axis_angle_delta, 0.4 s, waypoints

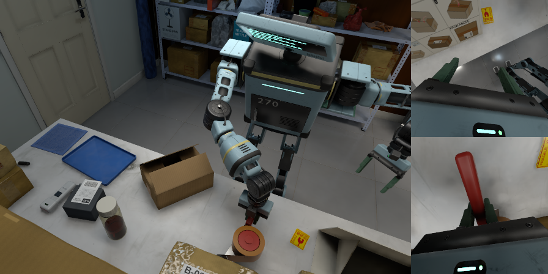R 576 35 843, 0 0 -100, 11 99 0, 22. L 343 393 995, 32 -26 -91, -62 -79 1, 91. Base. Camera 1138 67 1729, -69 -28 -67, -40 92 2

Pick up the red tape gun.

right position: 0.5 4.2 9.8; rotation: 0.92 -0.08 -0.37 14.6; gripper: 0.0
left position: 0.0 0.0 0.0
